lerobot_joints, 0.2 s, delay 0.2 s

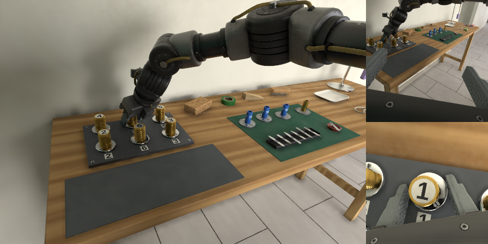R joints 89 47 -112 57 -43 -9 -53, 717 -560 25, 51 -21 -83, -39 -92 0, 54. L joints 61 36 -48 89 -54 43 -134, 546 79 242, -17 -98 -7, -98 18 -12, 110. Torso joints 671. Camera 369 -23 394, 26 -82 -51, -94 -34 6
{"right_j1.pos": 89.0, "right_j2.pos": 46.5, "right_j3.pos": -112.1, "right_j4.pos": 57.4, "right_j5.pos": -43.3, "right_j6.pos": -8.7, "right_j7.pos": -53.2, "right_grip.pos": 49, "left_j1.pos": 61.5, "left_j2.pos": 35.9, "left_j3.pos": -48.2, "left_j4.pos": 88.7, "left_j5.pos": -53.8, "left_j6.pos": 42.8, "left_j7.pos": -133.9, "left_grip.pos": 100, "t1.pos": 670.9}

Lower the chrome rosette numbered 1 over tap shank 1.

{"right_j1.pos": 88.9, "right_j2.pos": 46.5, "right_j3.pos": -112.1, "right_j4.pos": 57.4, "right_j5.pos": -43.2, "right_j6.pos": -8.8, "right_j7.pos": -53.2, "right_grip.pos": 61, "left_j1.pos": 61.4, "left_j2.pos": 35.9, "left_j3.pos": -48.2, "left_j4.pos": 88.8, "left_j5.pos": -53.8, "left_j6.pos": 42.8, "left_j7.pos": -133.9, "left_grip.pos": 100, "t1.pos": 670.8}
